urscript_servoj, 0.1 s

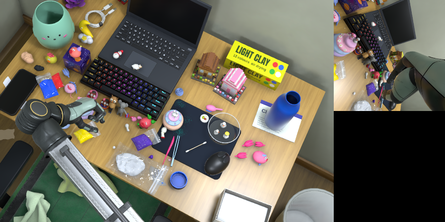R joints 19 98 200 200 128 110 -134, 687 -375 155, -60 -1 -80, -2 -100 3, 8, tips 15 30 124, 15 63 126, 6 44 74, -10 40 66. Torso joints 456. Camera 362 15 1470, 12 -37 -92, -88 -47 8
servoj([0.3354, 1.7046, 0.200, 0.200, 2.2347, 1.9201, -2.3388])
rq_move(233)
set_thumb([0.015, 0.030, 0.124])
set_index([0.015, 0.063, 0.126])
set_middle([0.006, 0.044, 0.074])
set_ring([-0.010, 0.040, 0.066])
set_torso([0.456])

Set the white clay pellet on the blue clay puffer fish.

servoj([0.3349, 1.6763, 0.201, 0.201, 2.2381, 1.9282, -2.3727])
rq_move(232)
set_index([0.015, 0.063, 0.125])
